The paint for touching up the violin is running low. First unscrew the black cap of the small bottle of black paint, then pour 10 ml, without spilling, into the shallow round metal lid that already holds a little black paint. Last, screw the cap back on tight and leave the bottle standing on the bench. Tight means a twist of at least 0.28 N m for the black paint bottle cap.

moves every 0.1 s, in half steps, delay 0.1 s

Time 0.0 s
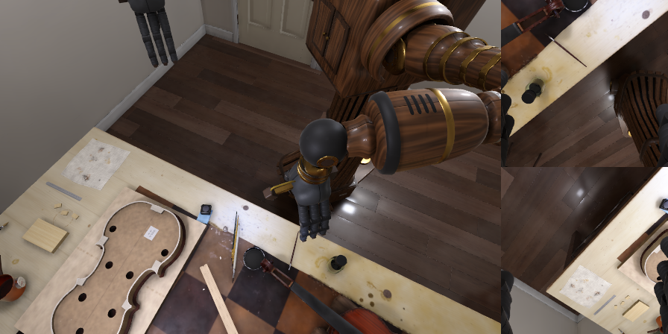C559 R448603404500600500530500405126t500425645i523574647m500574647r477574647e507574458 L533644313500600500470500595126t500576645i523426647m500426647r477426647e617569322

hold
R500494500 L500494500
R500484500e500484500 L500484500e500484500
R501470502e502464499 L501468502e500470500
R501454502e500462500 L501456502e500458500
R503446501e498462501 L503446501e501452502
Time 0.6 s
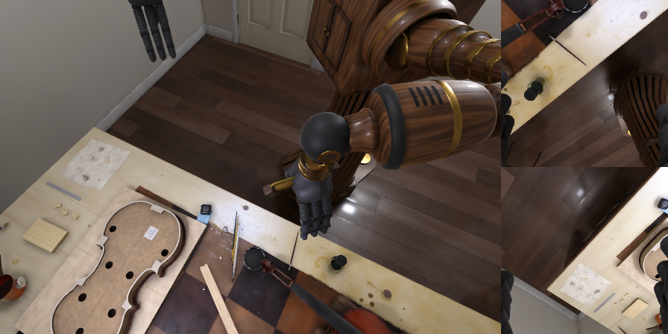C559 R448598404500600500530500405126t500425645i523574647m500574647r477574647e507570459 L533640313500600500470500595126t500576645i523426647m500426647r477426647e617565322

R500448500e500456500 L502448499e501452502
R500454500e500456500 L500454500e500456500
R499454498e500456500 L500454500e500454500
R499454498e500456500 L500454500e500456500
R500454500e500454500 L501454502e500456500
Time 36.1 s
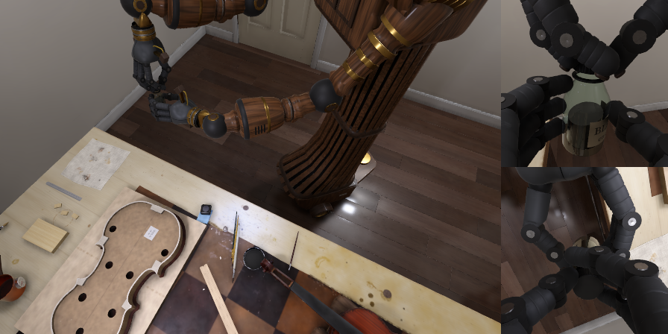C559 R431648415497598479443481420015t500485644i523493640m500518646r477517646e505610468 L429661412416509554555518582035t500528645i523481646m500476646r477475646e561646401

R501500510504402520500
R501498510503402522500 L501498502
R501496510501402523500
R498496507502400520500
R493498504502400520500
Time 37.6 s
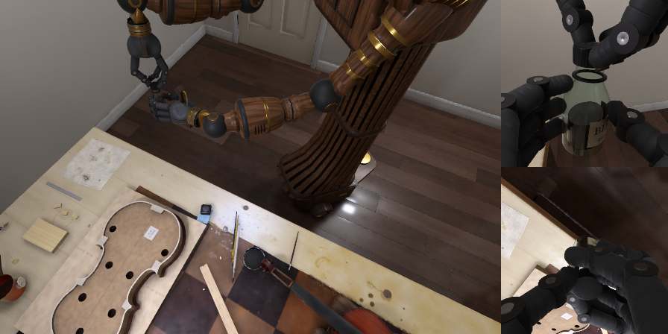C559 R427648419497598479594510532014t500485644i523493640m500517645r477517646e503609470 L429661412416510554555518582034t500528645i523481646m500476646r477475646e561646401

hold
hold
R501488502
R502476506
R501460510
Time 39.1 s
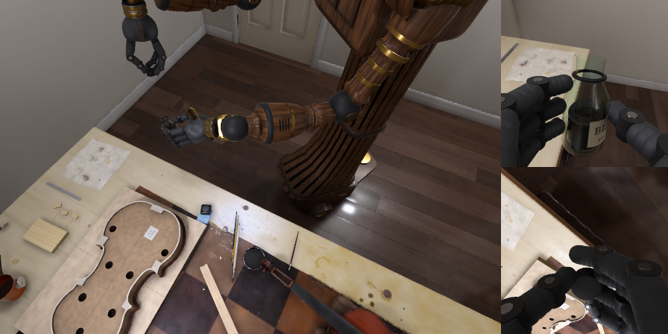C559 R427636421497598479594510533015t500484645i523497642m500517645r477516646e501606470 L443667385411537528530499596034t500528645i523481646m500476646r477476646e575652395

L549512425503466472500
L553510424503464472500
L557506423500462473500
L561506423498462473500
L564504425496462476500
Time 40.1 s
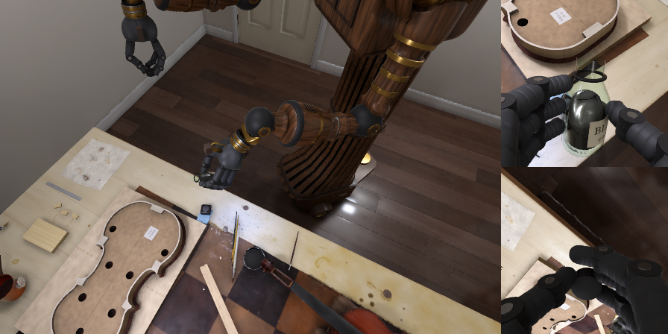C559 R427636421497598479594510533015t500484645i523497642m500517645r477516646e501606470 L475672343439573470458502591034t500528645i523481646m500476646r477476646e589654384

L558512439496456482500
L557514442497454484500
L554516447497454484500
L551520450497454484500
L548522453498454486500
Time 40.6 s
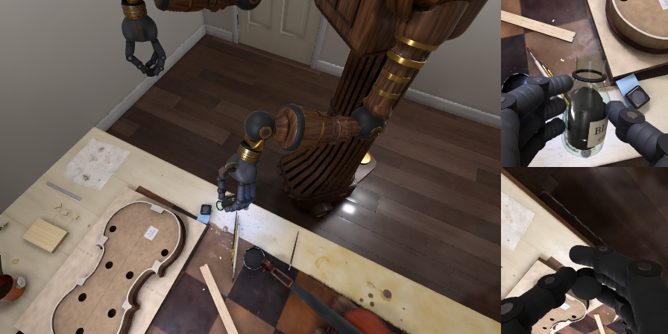C559 R427636421497598479594510533015t500484645i523497642m500517645r477516646e501606470 L491676327468579448425512565034t500528645i523481646m500476646r477476646e589653380

L545526458498454488500
L544530460496454489500
L541532464496452489500
L540536468496454489500
Rt500516493m500490497 L536540474495458491500
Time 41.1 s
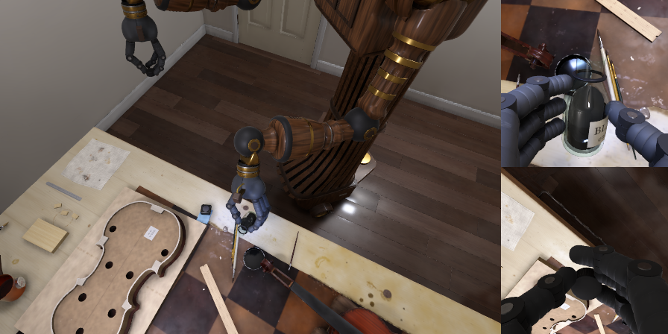C559 R427636421497598479594510533015t500484645i523497642m500517645r477516646e501606470 L503684315502579439406523527034t500528645i523481646m500476646r477476646e584651378

L529544480494462494500
L520536489496474495500
R503498501 L511524496497488499500
L506510500
R502498499 L503502501500500500500
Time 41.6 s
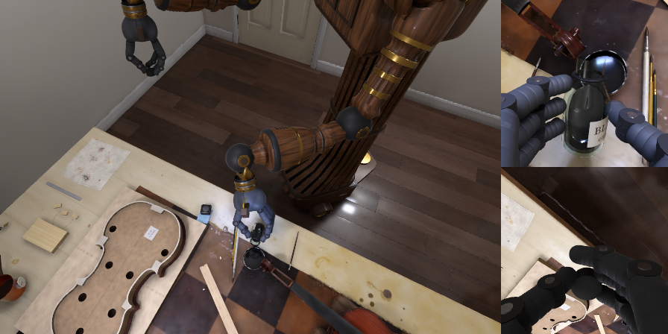C559 R427637422497598479594510533015t500484645i523497642m500517646r477516646e501606471 L509693311520576438404527502034t500528645i523481646m500476646r477476646e578649377

L500500500
hold
R500498500
hold
hold
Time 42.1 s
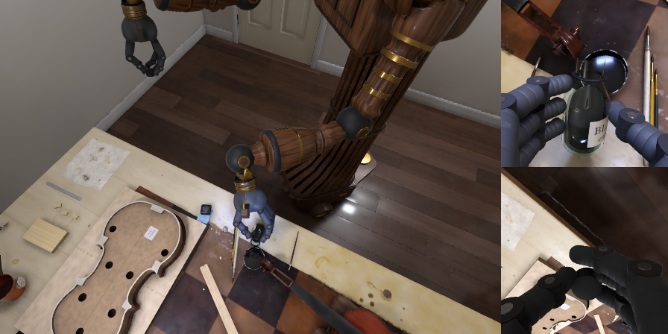C559 R427636421497598479594510533015t500484645i523497642m500517646r477516646e501606471 L509694311520576439404527502034t500528645i523481646m500476646r477476646e578649377

R503498503
R501498504 L498498501
L498498501
hold
hold
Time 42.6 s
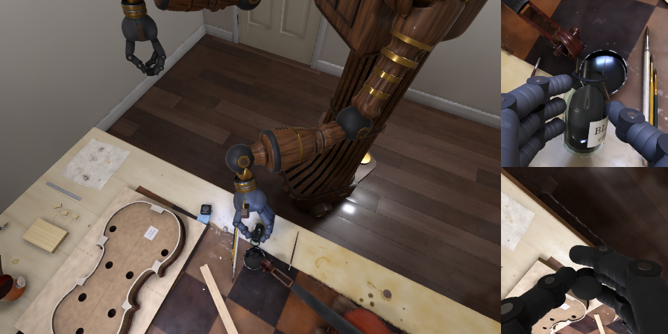C559 R427636421497598479594510533015t500484645i523497642m500517646r477516646e501606471 L509694311520576439404527503034t500528645i523481646m500476646r477476646e578649377

hold
hold
hold
hold
hold
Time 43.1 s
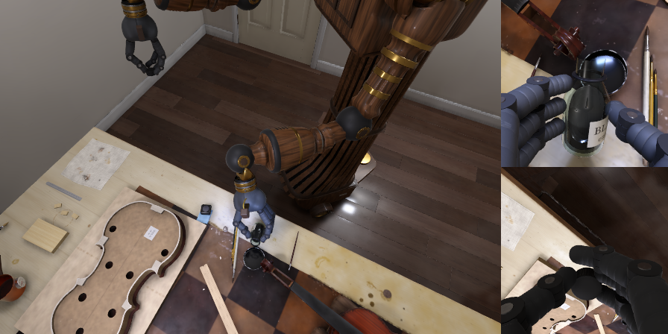C559 R427636421497598479594510533015t500484645i523497642m500517646r477516646e501606471 L509694311520576439404527503034t500528645i523481646m500476646r477476646e578649377

hold
L503500501510500497500
L503504501519500494500
L499510498531500492500
L499516498541500491500
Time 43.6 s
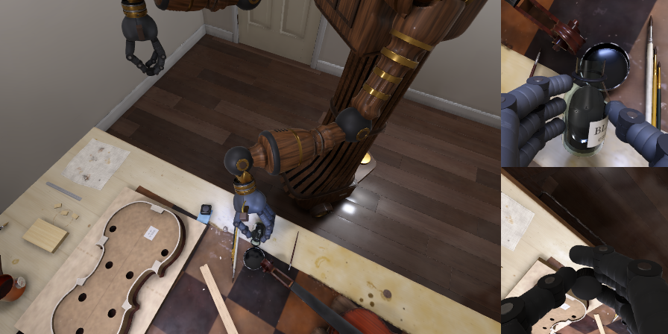C559 R427636422497598479594510533015t500484645i523497642m500517646r477516646e501606471 L509695311523581446405530505034t500528645i523481646m500476646r477476646e577648375

L499516496547500489500
L500514494547500489500
L498506494547500491500
L498500494546500491500
L500492494535500493500
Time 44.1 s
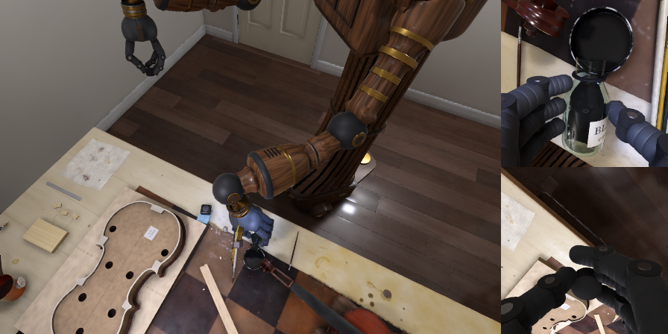C559 R427636421497598479594510533015t500484645i523497642m500517646r477516646e501606471 L509699311532594485408534520034t500528645i523481646m500476646r477476646e567638362

L501488496525500494500
R501498502 L501492497514500498500
L498496501
hold
R501498502 L498498501
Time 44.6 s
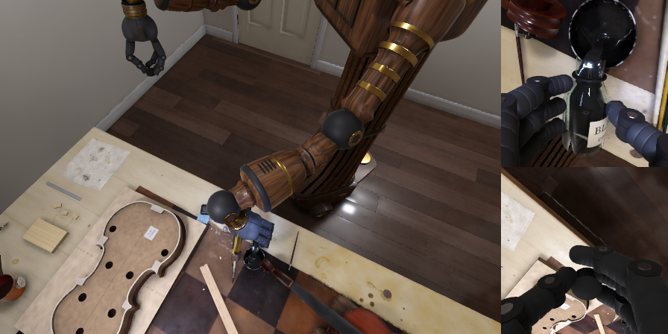C559 R427636421497598479594510533015t500484645i523497642m500517646r477516646e501606471 L509698310535594500409534525034t500528645i523481646m500476646r477476646e561630356

hold
hold
L504498501
hold
hold
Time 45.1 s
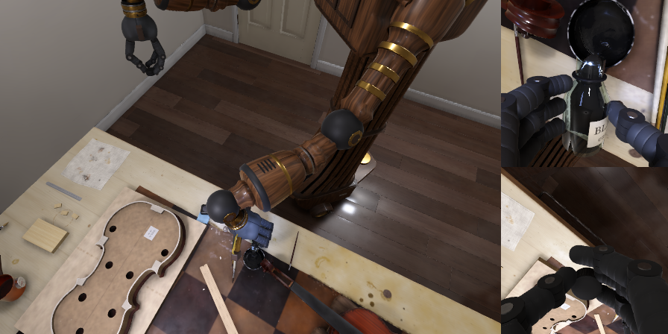C559 R427636421497598479594510533015t500484645i523497642m500517646r477516646e501606471 L509698310535594500409534525034t500528645i523481646m500476646r477476646e560630356

L500498500
hold
hold
hold
hold
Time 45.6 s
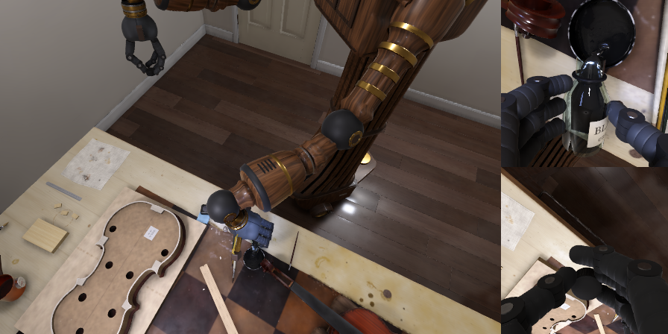C559 R427636421497598479594510533015t500484645i523497642m500517646r477516646e501606471 L509698310535594500409534525034t500528645i523481646m500476646r477476646e561630356

hold
L500500500498500501500
L501502502490500501500
L502504506480500504500
L502504508469500508500
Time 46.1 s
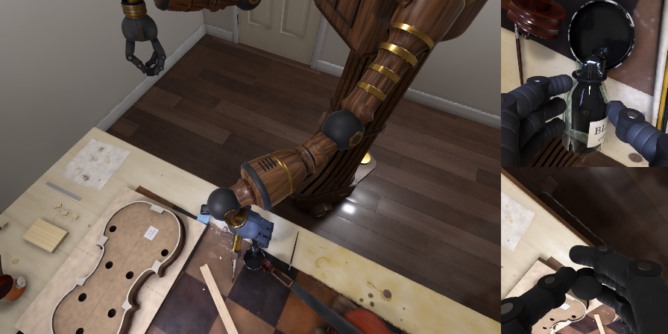C559 R427636421497598479594510533015t500484645i523497642m500517646r477516646e501606471 L509698310534594495409534523034t500528645i523481646m500476646r477476646e562631356

L503498510457500510500
L503490510453500511500
L502484508451500512500
L501480504451500510500
L501480502451500510500
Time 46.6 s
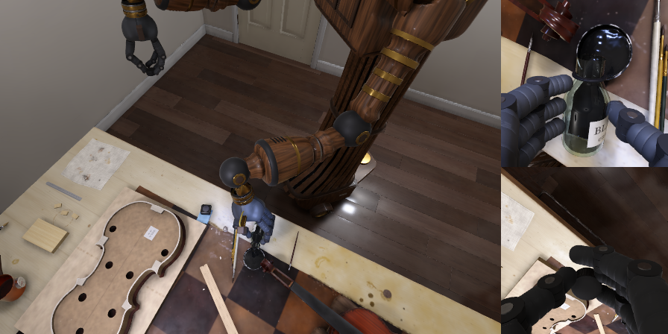C559 R427636421497598479594510533015t500484645i523497642m500517646r477516646e501606471 L510696311525587458406531509034t500528645i523481646m500476646r477476646e573644368

L500480500451500512500
R503498501 L502482499451500512500
L501484497451500512500
L500488494453500511500
L498494494463500508500
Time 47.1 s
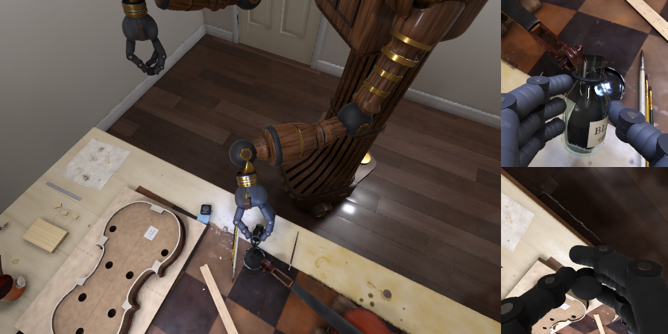C559 R427636422497598479594510533015t500484645i523497642m500517646r477516646e501606471 L509691310517562423403522497034t500528645i523481646m500476646r477476646e580651382

L499498496474500504500
L501498497486500502500
hold
hold
L499498503
